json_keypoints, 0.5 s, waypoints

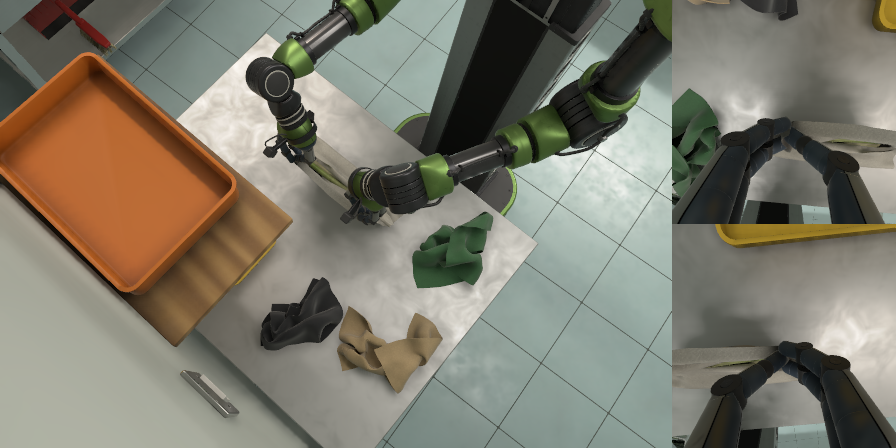R 401 -201 931, 9 -2 -100, 0 -100 2, 0, tips 0 -6 145, 12 3 146, -12 4 147. L 404 -3 932, 9 3 -100, 0 -100 -3, 0, tips 0 8 145, 12 -1 146, -12 -1 147. Base. Camera 729 210 2141, -21 -19 -96, -66 75 0
{"right": {"points": [390.0, -198.5, 1050.9, 401.1, -191.2, 931.2, 401.1, -211.2, 931.7], "thumb": [0.0, -5.9, 145.1], "index": [11.5, 3.0, 146.2], "middle": [-11.5, 4.0, 146.6]}, "left": {"points": [392.7, -6.7, 1051.1, 403.7, -13.1, 931.3, 403.6, 6.9, 931.9], "thumb": [0.0, 7.7, 145.2], "index": [11.5, -1.2, 146.4], "middle": [-11.5, -1.3, 146.6]}, "base": [0.0, 0.0, 0.000]}

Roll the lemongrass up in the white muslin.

{"right": {"points": [352.9, -195.7, 1066.2, 367.3, -189.1, 946.9, 367.3, -209.1, 947.4], "thumb": [0.0, 19.3, 129.7], "index": [11.5, -15.6, 135.9], "middle": [-11.5, -15.8, 136.0]}, "left": {"points": [356.4, -4.3, 1066.3, 371.0, -11.3, 947.0, 370.9, 8.9, 947.5], "thumb": [0.0, -18.0, 130.1], "index": [11.5, 18.5, 135.2], "middle": [-11.5, 19.3, 135.2]}, "base": [0.1, 0.0, 0.000]}
